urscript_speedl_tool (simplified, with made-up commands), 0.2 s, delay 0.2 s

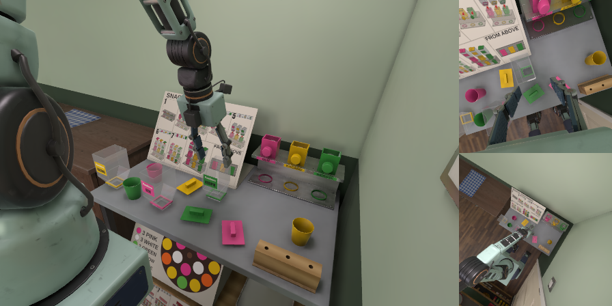R -28 308 546, 18 96 20, 86 -6 -50, 76. Base. Camera 506, 2 48 88, 100 -5 0

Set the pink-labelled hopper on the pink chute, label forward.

speedl(in_tool([-0.108, -0.211, -0.037, 0.07, -0.11, 0.06]), a=5)
rq_move(115)
set_base([0.000, 0.000, 0.00])
